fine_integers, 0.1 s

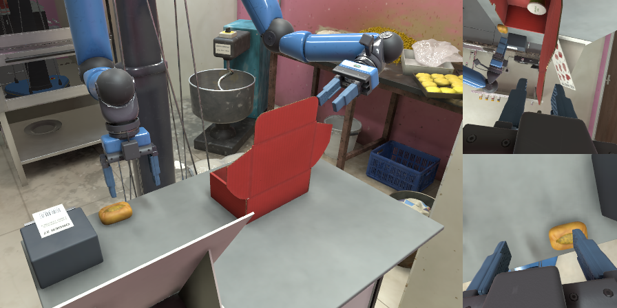R 438 -278 124, 14 -1 -99, -15 -99 -1, 88. L 599 159 274, 3 -91 -42, 100 3 0, 36. Base. Camera 1125 -506 604, -70 51 -50, 59 81 0
43836,-27828,12404,31216,-2374,2236,8798,59882,15928,27364,14954,15447,-9531,3618,0,0,0

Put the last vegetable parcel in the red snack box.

40907,-31059,11374,31149,-2382,2202,8798,59931,15931,27335,14956,15454,-9528,3618,6,5,0
